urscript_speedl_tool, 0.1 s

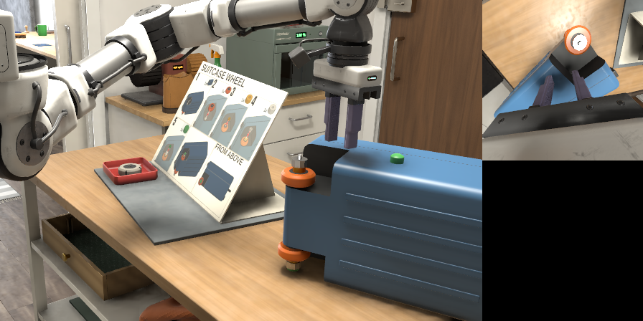R 169 265 911, 0 100 0, -53 0 85, 37. Camera 519, 1 32 95, 100 -2 0

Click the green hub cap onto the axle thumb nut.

speedl(in_tool([-0.151, -0.145, 0.003, 0.00, 0.00, 0.00]), a=5)
rq_move(170)
